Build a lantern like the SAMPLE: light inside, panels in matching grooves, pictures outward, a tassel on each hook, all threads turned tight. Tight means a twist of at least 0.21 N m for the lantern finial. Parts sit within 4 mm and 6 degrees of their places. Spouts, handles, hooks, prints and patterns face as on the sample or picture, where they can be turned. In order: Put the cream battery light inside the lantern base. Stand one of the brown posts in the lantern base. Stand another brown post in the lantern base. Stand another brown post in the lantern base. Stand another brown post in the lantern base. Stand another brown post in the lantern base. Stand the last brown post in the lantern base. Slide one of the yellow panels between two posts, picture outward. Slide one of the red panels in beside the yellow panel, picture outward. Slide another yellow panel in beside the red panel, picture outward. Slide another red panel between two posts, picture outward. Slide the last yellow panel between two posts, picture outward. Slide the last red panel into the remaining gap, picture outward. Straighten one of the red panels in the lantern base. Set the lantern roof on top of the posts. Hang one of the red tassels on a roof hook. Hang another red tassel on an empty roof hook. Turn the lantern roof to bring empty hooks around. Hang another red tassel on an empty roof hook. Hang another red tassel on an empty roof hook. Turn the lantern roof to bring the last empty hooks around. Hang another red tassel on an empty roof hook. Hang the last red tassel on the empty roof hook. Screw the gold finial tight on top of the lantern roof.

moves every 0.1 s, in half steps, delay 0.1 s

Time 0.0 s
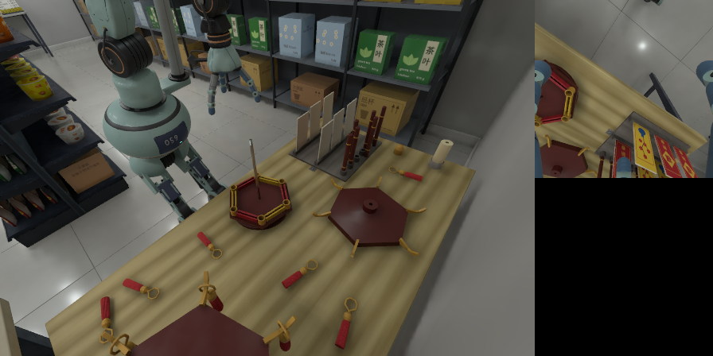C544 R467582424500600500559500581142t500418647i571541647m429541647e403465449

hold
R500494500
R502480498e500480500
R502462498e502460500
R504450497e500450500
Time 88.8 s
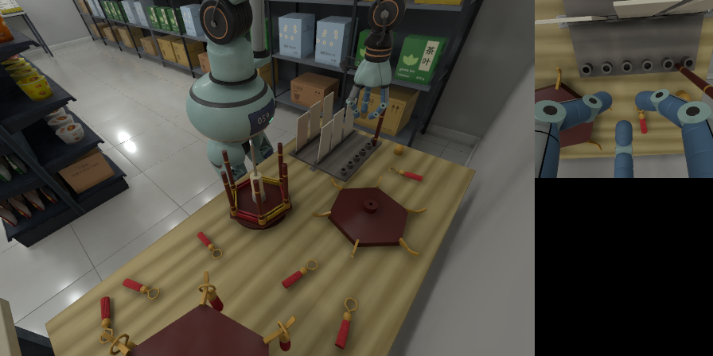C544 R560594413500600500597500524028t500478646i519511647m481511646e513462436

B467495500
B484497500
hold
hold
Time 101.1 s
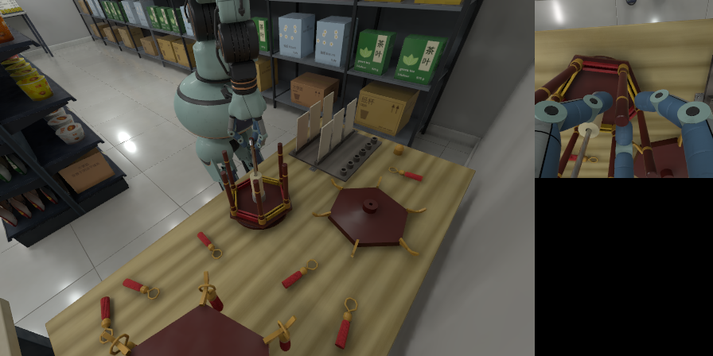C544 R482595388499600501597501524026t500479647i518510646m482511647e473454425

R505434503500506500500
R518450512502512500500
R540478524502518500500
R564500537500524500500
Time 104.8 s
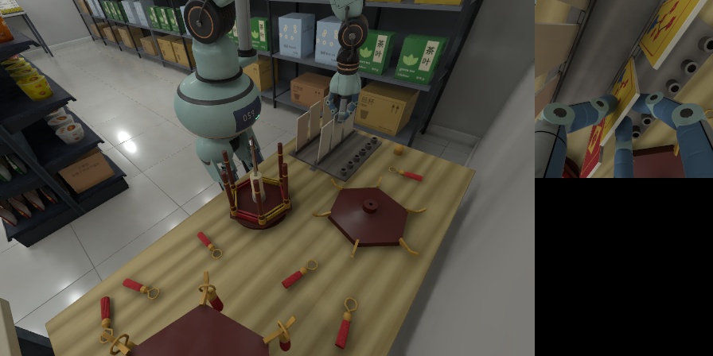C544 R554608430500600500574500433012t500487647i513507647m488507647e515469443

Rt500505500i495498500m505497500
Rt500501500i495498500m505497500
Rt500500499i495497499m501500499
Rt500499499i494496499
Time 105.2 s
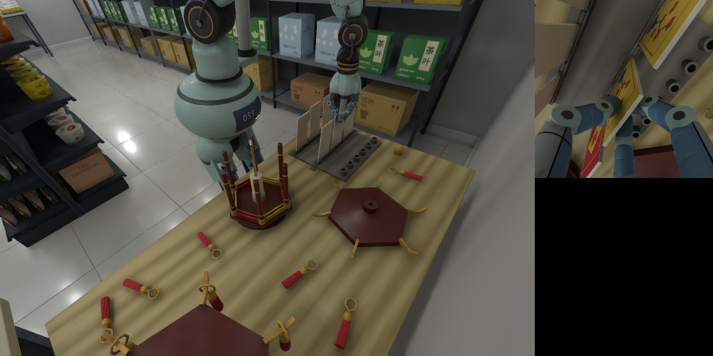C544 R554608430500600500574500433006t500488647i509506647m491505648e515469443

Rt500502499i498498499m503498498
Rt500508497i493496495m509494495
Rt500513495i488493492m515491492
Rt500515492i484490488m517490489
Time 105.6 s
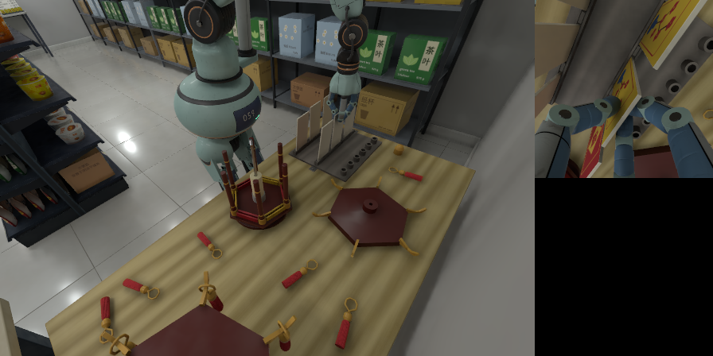C544 R554608430500600500574500433002t500489647i507505646m494505646e516469443

R500496498t500514493i485490489
R501476494m515490490
R500456486500498498500
R498450460500496498500
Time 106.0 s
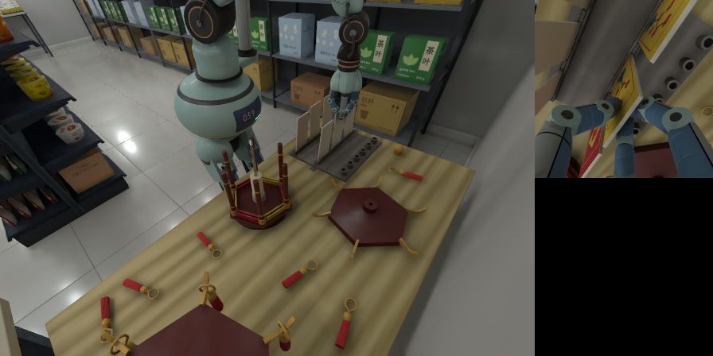C544 R554603429500600500574500433001t500490646i506504646m495504646e512466443

R496454430500492498500
R494458404500490498500
R488462393499488496500
R480462392497488496500
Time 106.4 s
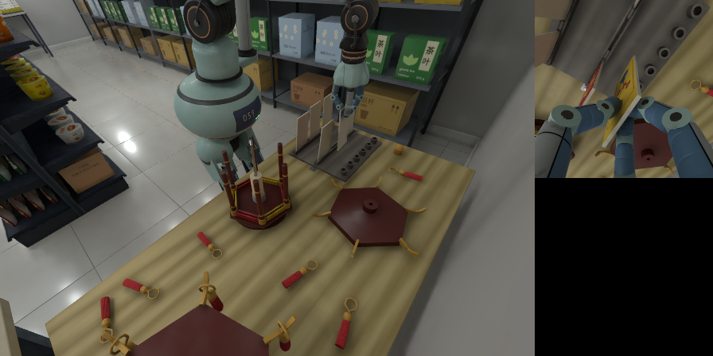C544 R552594410503600500579498439001t500490647i506504646m495504646e505463436

R472460391495486497500
R466458394495486497500
R461458399495488497500
R455456400495488497500i486490490m514489490
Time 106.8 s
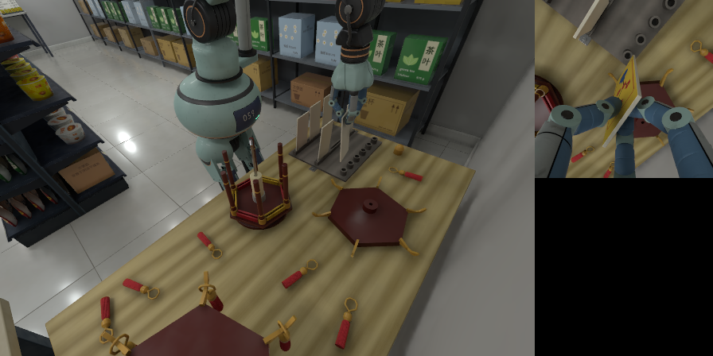C544 R545585386506600498585494447001t500490647i506504646m495504646e496461429

R450456404495486497500
R444454407493486497500
R438454410493488497500
R433452415493486497500
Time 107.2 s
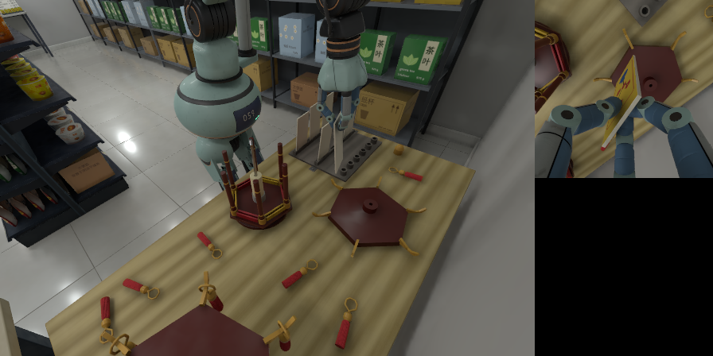C544 R533575366509599496589490456001t500490647i507504646m495504646e488459424

R429452419494486499500
R426450422492486499500
R423452429492488499500
R414458436494488499500
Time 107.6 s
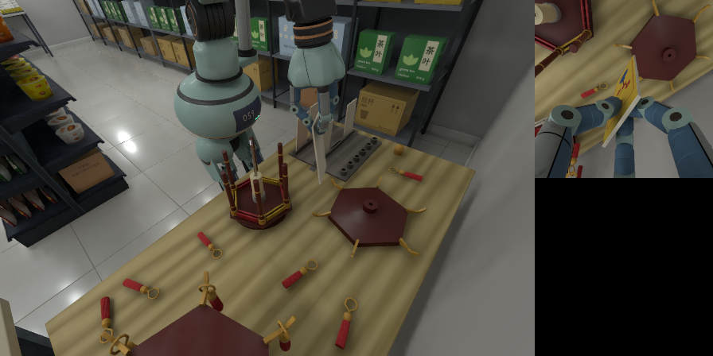C544 R517564349511599492593487466001t500490647i507504646m495504646e479457422

R402466442494490501500
R396480453495492505500
R390492464497496507500
R388506478501498508500t501514492i487490491m514489490
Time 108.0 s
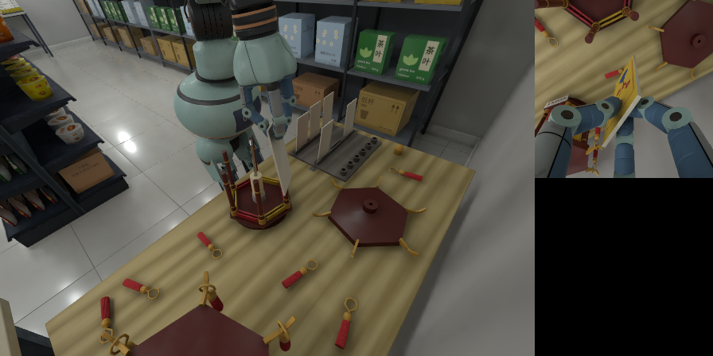C544 R494559338510599490595487472001t500490647i507504646m495504646e471456419

R385516489503500510500
R391530502505500509500
R397542515505496509500
R414560533505488509500
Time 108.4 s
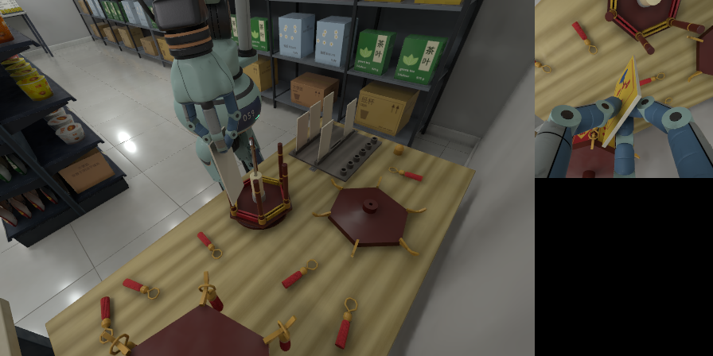C544 R469565338505600494596494474001t500490646i507504646m495504646e463457416

R435574550505478509500
R465582566505470509500
R491586576505466509500
R506580580505466507500
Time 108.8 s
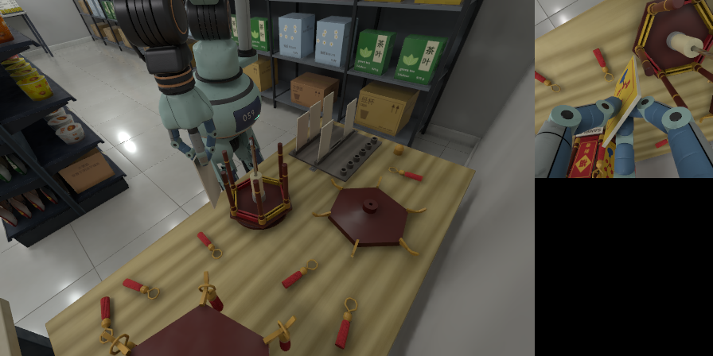C544 R460583352499600498600501494001t500490646i507504646m495504646e462458414

R507570578503468506500
R510554553503476504500
R512540529502488502500t501514492m513488490
R508522513
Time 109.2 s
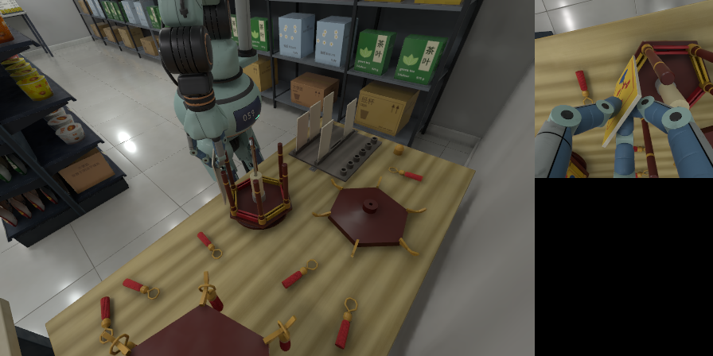C544 R462595364497600500599503512001t500490646i507504646m495504646e464460412

hold
R500500500
hold
R502500500
R508504501498500500500
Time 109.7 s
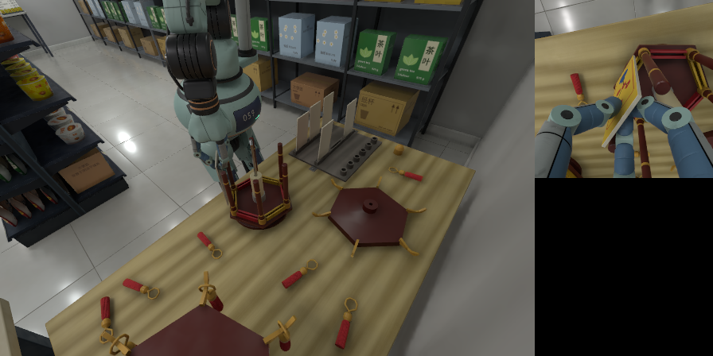C544 R463596364497600500599503512001t500490646i507504646m495504646e465460411

R516508502498502500500
R519508503498502500500
R516502502
R510500501t501514492i488489491
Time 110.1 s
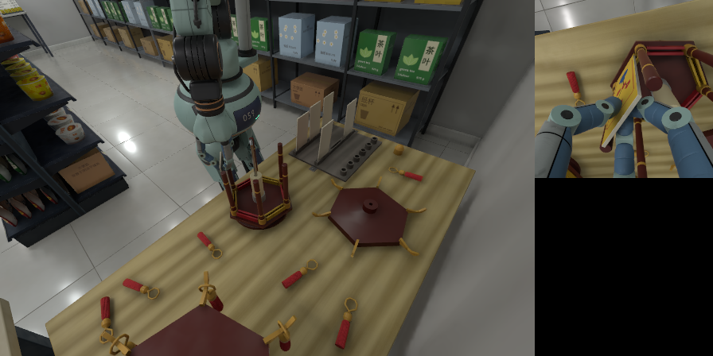C544 R466598365496600498599504511001t500490646i507504646m495504646e467461411

hold
hold
hold
R500500502
R500500502500502500500t501515492i488490492m512488491
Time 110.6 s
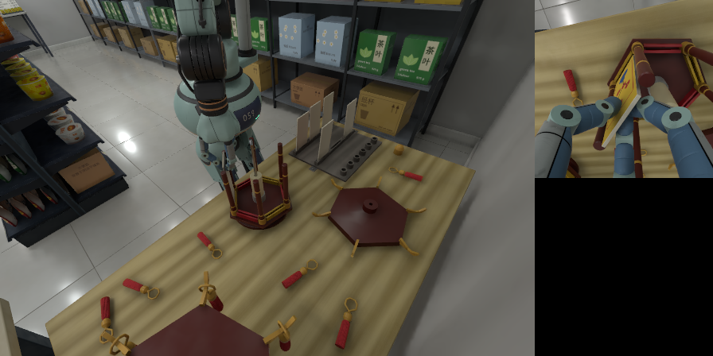C544 R467598365496600498599504511001t500489647i507504646m495504646e467461411

R500506502t501515492
R498512500t501515492
R498516500500498500500t501515492
R500516500500496500500t501515491
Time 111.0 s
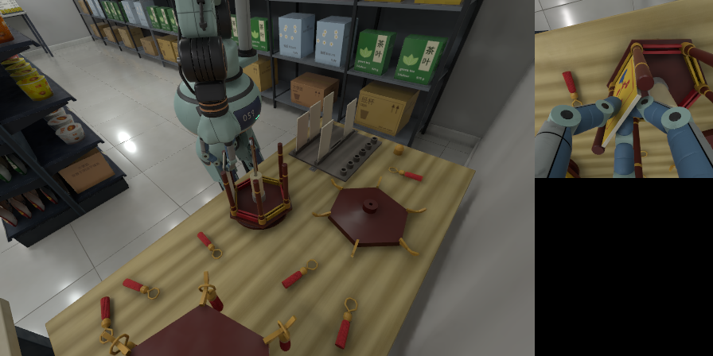C544 R467599365496600498599504511001t500489647i507504646m494504646e467462410

R500512500500494500500t501515491
R500510500500492500500t501515491
Rt500513493i485491489m516491489
hold
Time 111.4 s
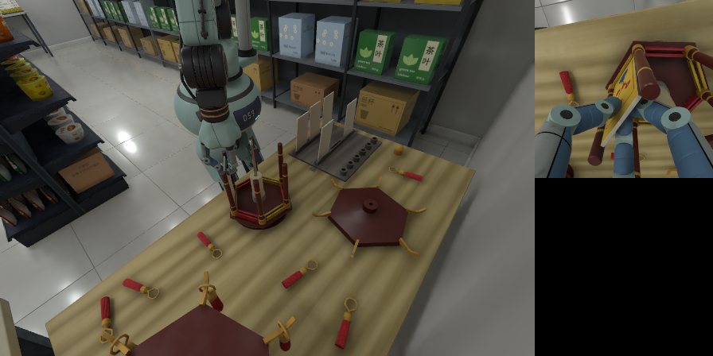C544 R467602365497600498599504515001t500489646i506504646m494503646e467463408

hold
Rt500510495i489493493m512493493
Rt500503499i496497498m504497498
Rt500499500i501500500m499500500
Rt500497500i503501500m497501500
Rt500495500i504502500m496502500
Rt500495499i507504500m493504500
hold
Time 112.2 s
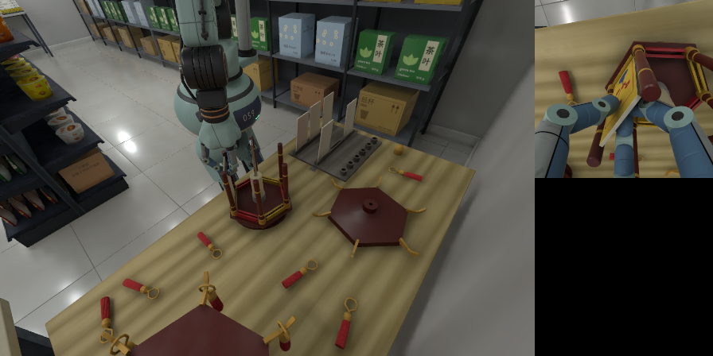C544 R467602365497600498599504515006t500486647i508505646m492505646e467463408

Rt500499500i504502500
Rt500501500
Rm499500500
R502500500t500501500
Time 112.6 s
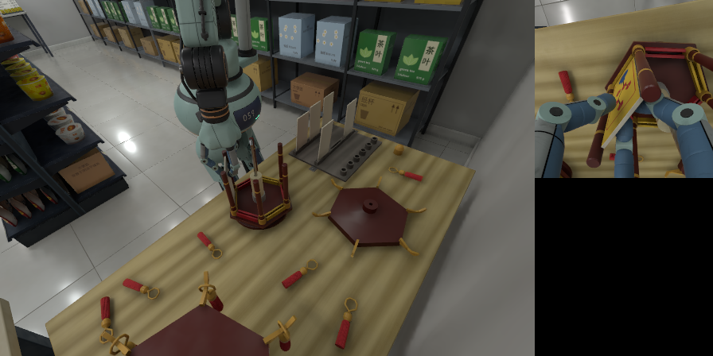C544 R467602365497600498599504515017t500483646i514508646m486508646e467463408

R502500500500502500500
R502500500500506500500
hold
hold
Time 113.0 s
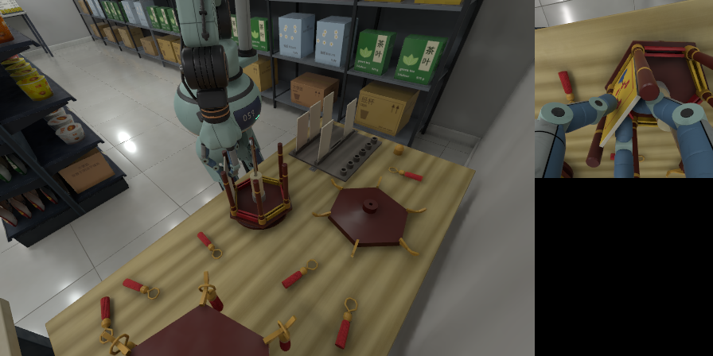C544 R467602365497600498599504513017t500484646i514508646m486508646e467463408

Rt500495500i505502500m495503500
Rt500494500i505503500
Rt500495500
hold
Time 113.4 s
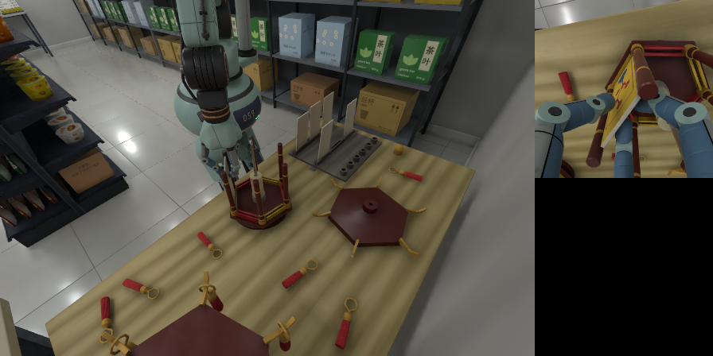C544 R467602365497600498599504513023t500480646i517510646m483510646e467463408

hold
R500498500
R502494500
R502486502
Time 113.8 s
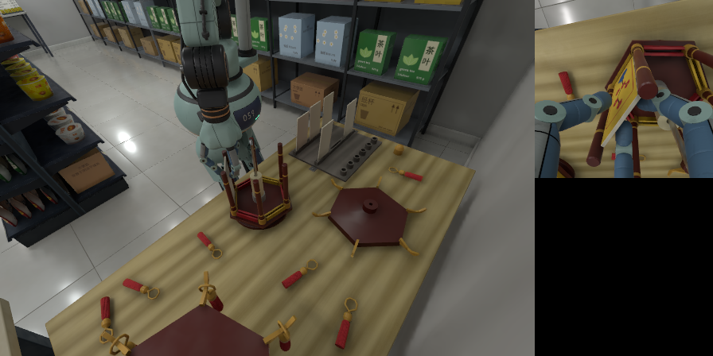C544 R467601365497600498599504513028t500478646i519511646m481511646e467463408

R502478502
R500468500
R500458500
R505452503500502500500
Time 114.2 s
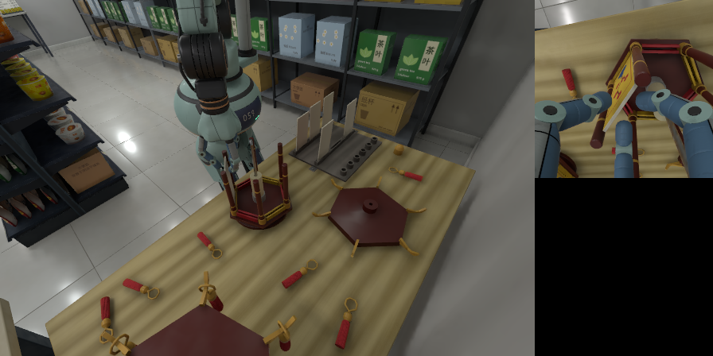C544 R467595365497600498599504513028t500478646i519511646m481511646e467459414

R511448508500504500500
R527436516500510500500
R542426526500516500500
R551422533502520500500
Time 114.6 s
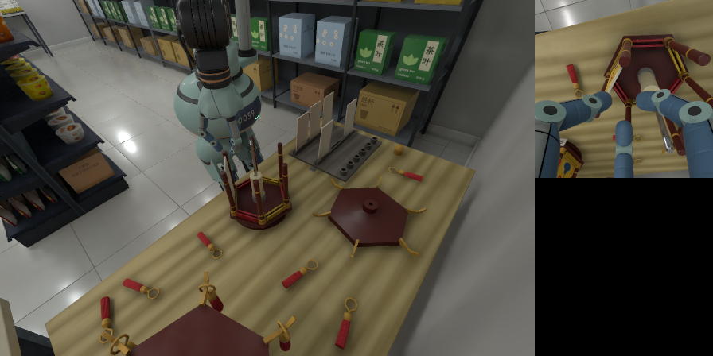C544 R473581369496600498600504505028t500478646i519511646m481511646e467452426

R556422536502522498500
R563434541502524498500
R571452546502526498500
R578482551502526498500
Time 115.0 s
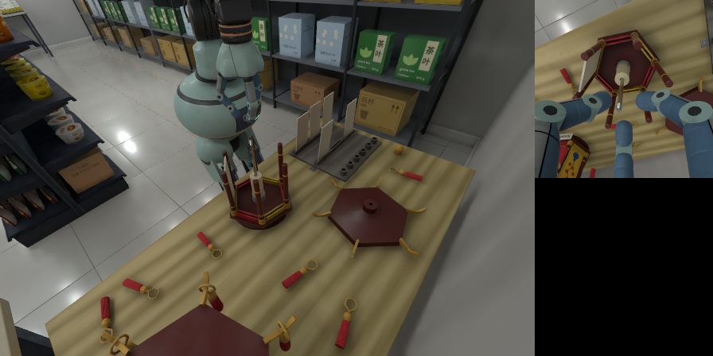C544 R487566378497600499599503487028t500478646i519511646m481511646e468447441

R581510553502526498500
R579532553502526498500
R578546551502526498500
R578550549502524498500
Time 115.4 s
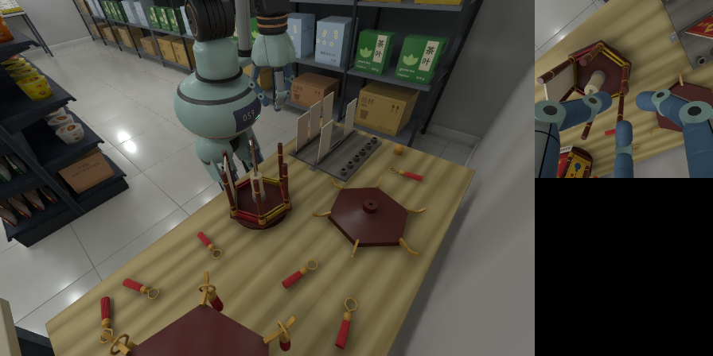C544 R504571389497600499595502468028t500478646i519511646m481511646e473447442

R578552551502524498500
R576552551502526498500
R576552551501526496500
R578552551499524496500
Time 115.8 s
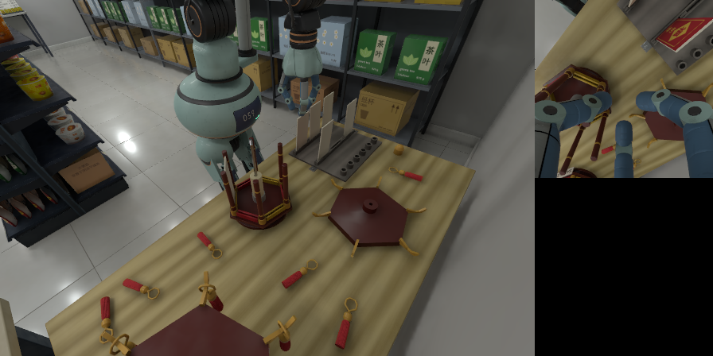C544 R521582400498600500587502451028t500478646i519511646m481511646e484451439

R578552551500524498500
R574548548500524498500
R567546545501522496500
R551540533501516496500
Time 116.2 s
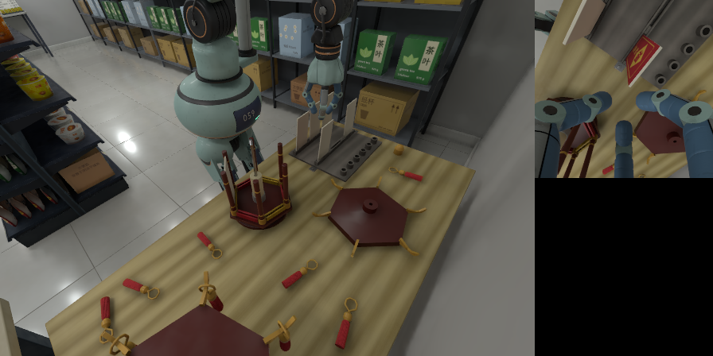C544 R537592411499600500577501436028t500478646i519511646m481511646e497457438

R531532522500510498500
R514518510
hold
R500502500
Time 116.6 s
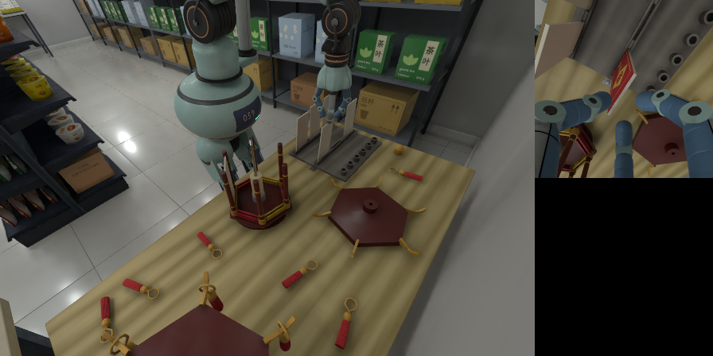C544 R541597414500600500574500433028t500478646i519511646m481511646e501460437

hold
hold
hold
R500512500
R500526500502502500500
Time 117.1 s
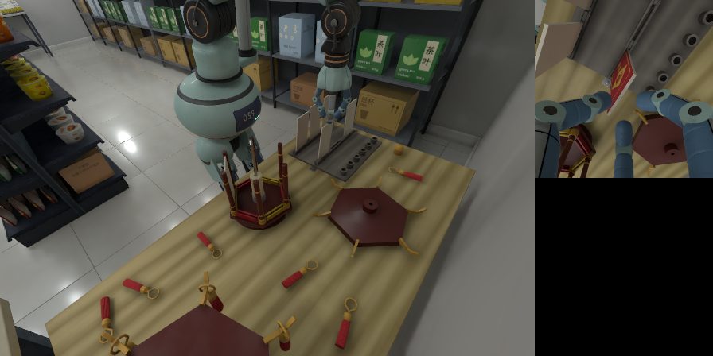C544 R541597414500600500574500433028t500478646i519511646m481511646e501460437

R498536500
R498540500
R496538503
R496532503
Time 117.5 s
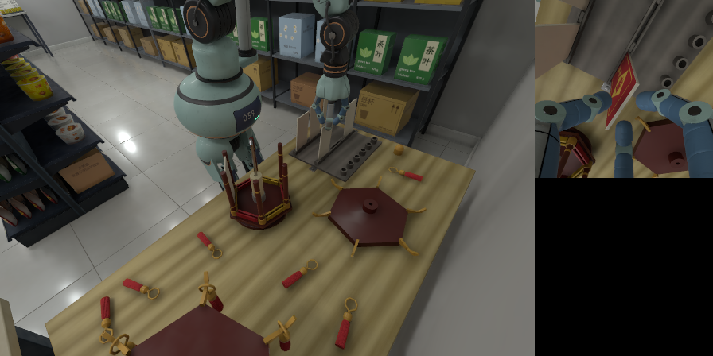C544 R541605414500600501574501432028t500478646i519511646m481511646e507465433

R498518502
R498506500
hold
hold
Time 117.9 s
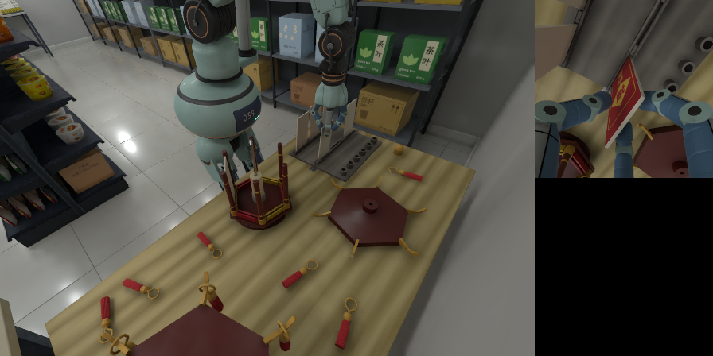C544 R540608414500600501574501432028t500478646i519511646m481511646e508467433

Rt500505500i496498500m504498500
hold
Rt500505500i496498500m504498500
Rt500505500i496497500m504498500
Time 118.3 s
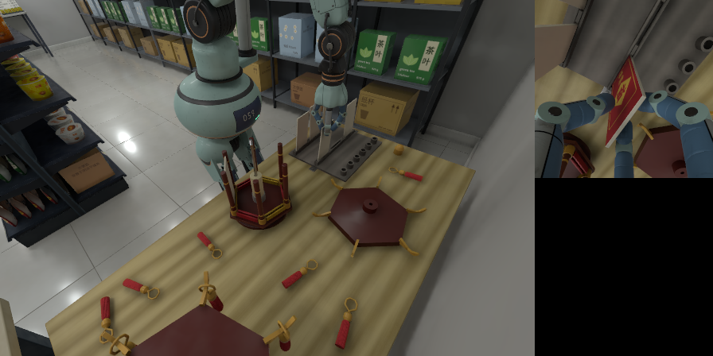C544 R540608414500600501574500432020t500483646i516509646m484509646e508467433

Rt500505500i496497500m504498500
Rt500505500m504497500
Rt500505500i496498500m504497500
Rt500505500i496498500m504497500
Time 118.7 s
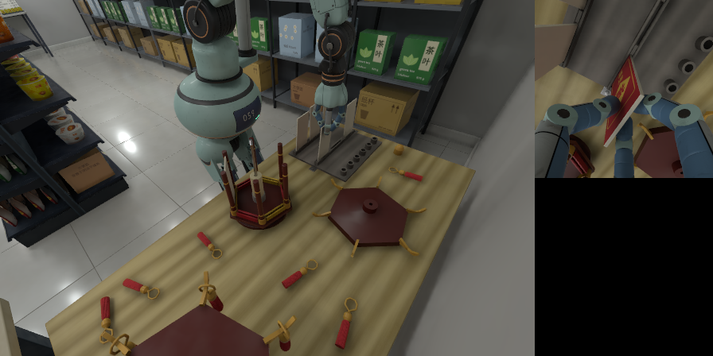C544 R540608414500600501574500432010t500488647i512507647m488507647e508467433

Rt500500499i496498500m504497500
Rt500499500i500499500m505497500
Ri500500499m506496499
Rt500504499i496497498m504498498
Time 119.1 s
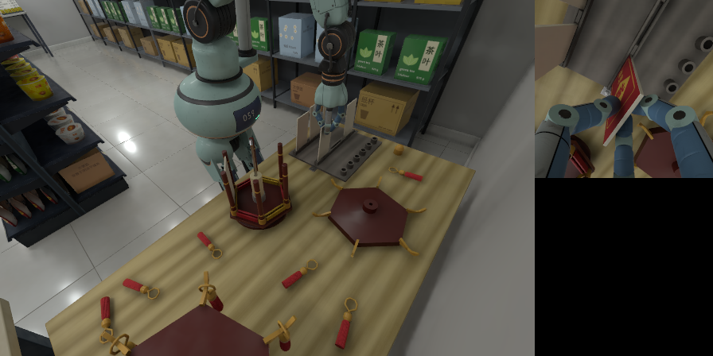C544 R540608414500600501574500432007t500487647i511506647m492505648e508467433

Rt500510495i489494494m508495494
Rt500515493i484491491m513492490
R500496500t500514492i485491490m514490489
R498476498i487491491m513490490
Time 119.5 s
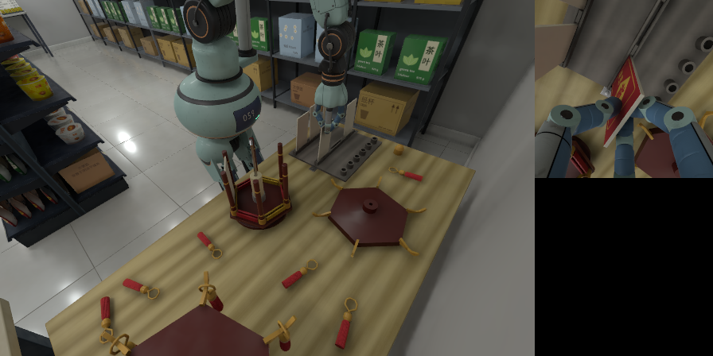C544 R540608414500600501574500432001t500490646i507505645m494505646e508467433

R489454496
R464448487500502500500t500512494i488490492m512490491
R438452477500506500500
R417462474500506502500
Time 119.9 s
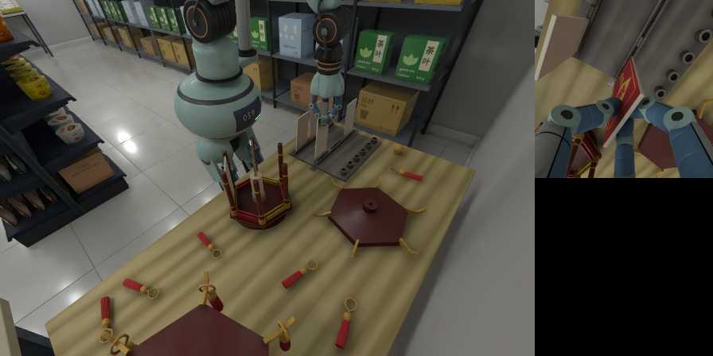C544 R533598411501600501572500431001t500490646i507504645m494504646e498459435

R406470478500506502500
R398480491500508502500t500513493i486492491m514491490
R395490501500508502500
R391496502500506502500
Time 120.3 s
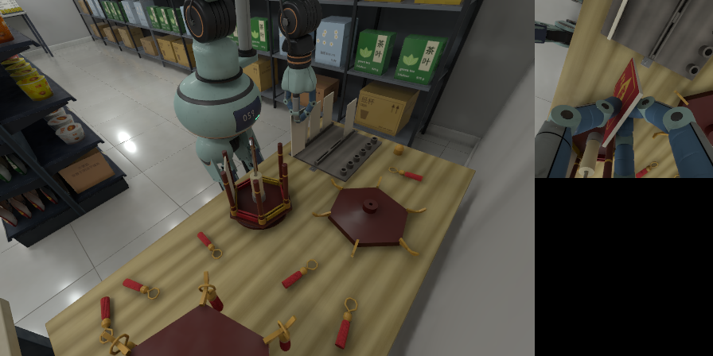C544 R511593409500600501569501427001t500490646i506505645m494505646e485452436

R392500496500506502500
R398500479501508504500
R405500457501508504500
R414500438503508504500
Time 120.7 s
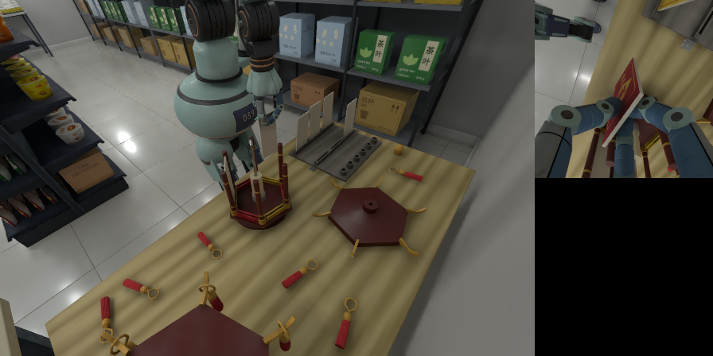C544 R489593404500600502565502424001t500490646i506505645m494505646e475450434

R422500427502506502500
R432500425500506502500
R441502432498506502500
R464512449
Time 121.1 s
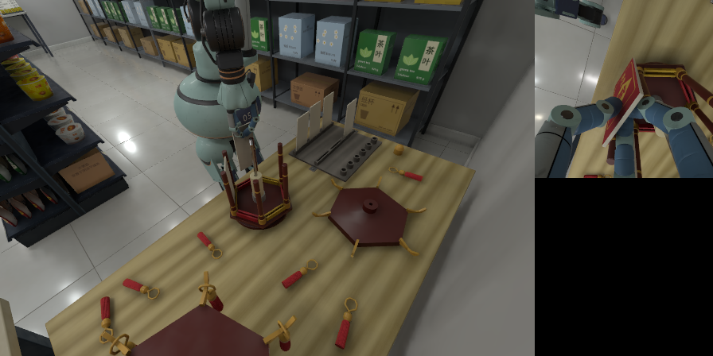C544 R473593389500600503561503421001t500490646i506505645m494505646e468452426

R485520466
R497516482
R499506494500502502500
R500500500i487491491
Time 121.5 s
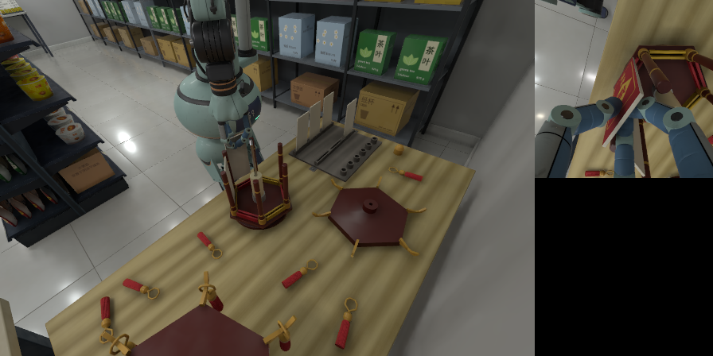C544 R471596384499600503560503420001t500490646i506505645m494505646e468455421

hold
R502500498
R505506491502498500500
R510512486504496497500
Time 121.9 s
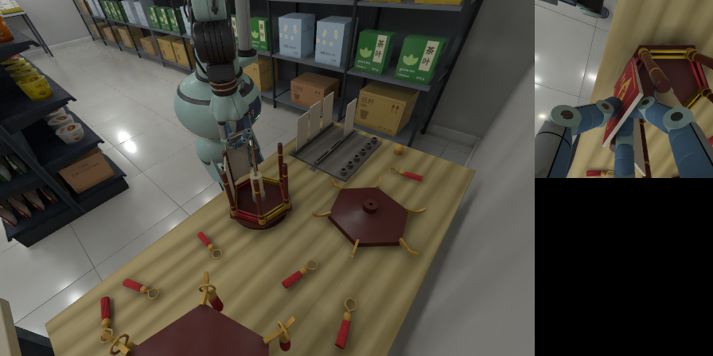C544 R472596384498600504560504420001t500490646i506505645m494505646e469456420

R512510484
R510504484
R507500491
hold
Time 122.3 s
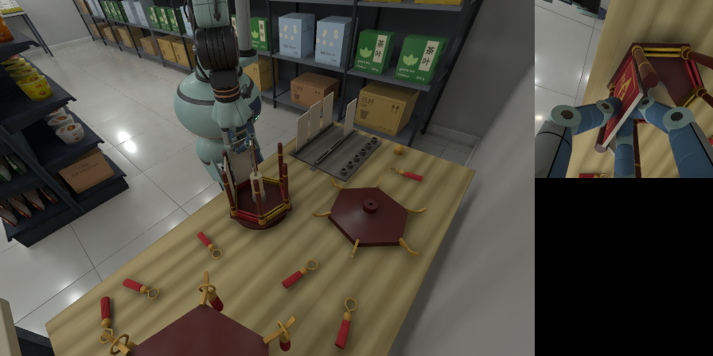C544 R474597381499600505561504421001t500490646i506505645m494505646e470457417

hold
hold
hold
R498500500
R498500500502502500500
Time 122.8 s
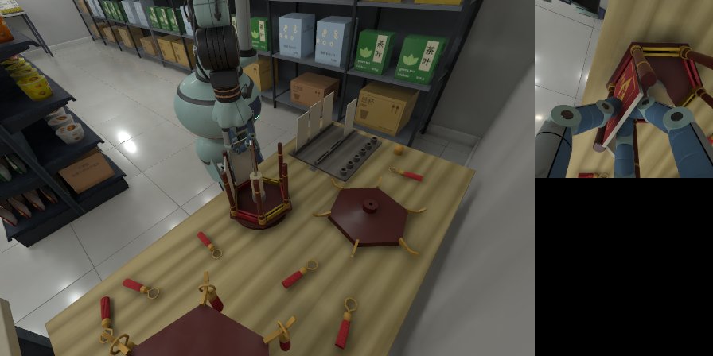C544 R474597381499600505561504421001t500490646i506505645m494505646e470457417

hold
R500506500500500500500
R500514500
R500516500500498500500
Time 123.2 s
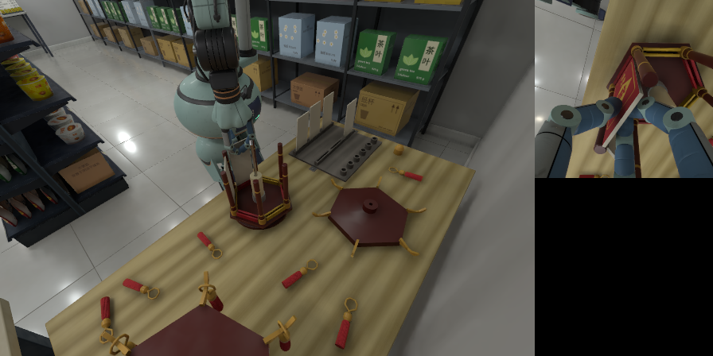C544 R474599381499600505561504421001t500490646i506505645m494505646e470458416

R500516500500496500500
R500512500500494500500
R500508500500492500500
R500506500
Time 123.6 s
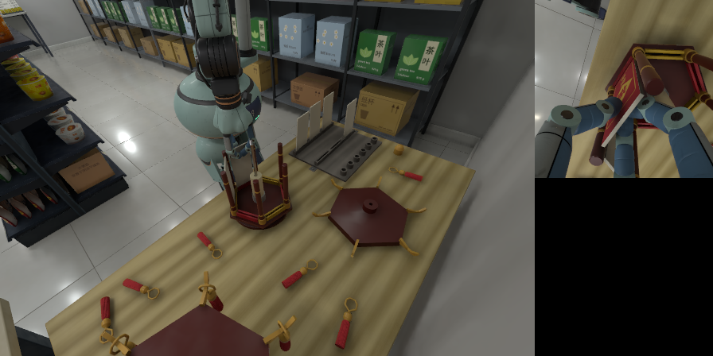C544 R474602381499600505564505424001t500490646i506505645m494504646e470460413

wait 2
Rt500509495i490492493m511493493
Rt500503499i497497498m504498498
Rt500499500i501501500m499501500
Rt500497500i503502500m497502500
Rt500495500i504502500m496502500
hold
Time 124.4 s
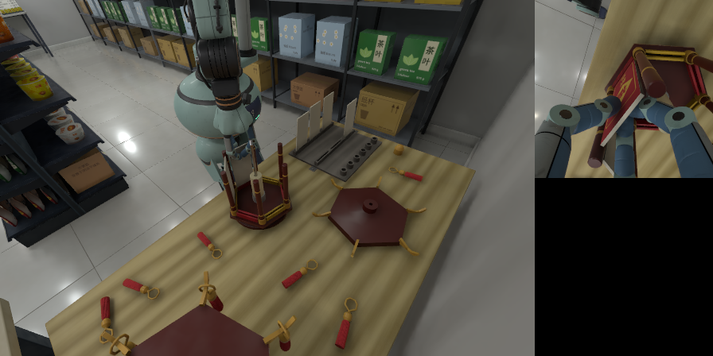C544 R474602381499600505565505424006t500487647i508506645m492506646e470460413

Rt500498500m497502500
Ri503501501m497501501
Ri503501501
Rm498501501
R502500500m498501500
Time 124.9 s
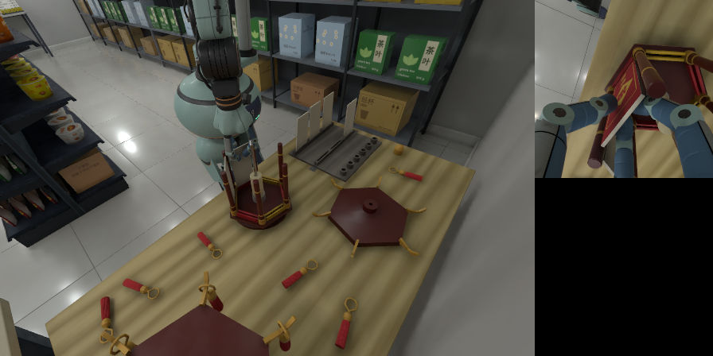C544 R474602381499600505565505424015t500484647i513508646m487508647e470460413

R502500500500502500500i501500500
R502500500500506500500m499500500
Ri501500500
hold
hold
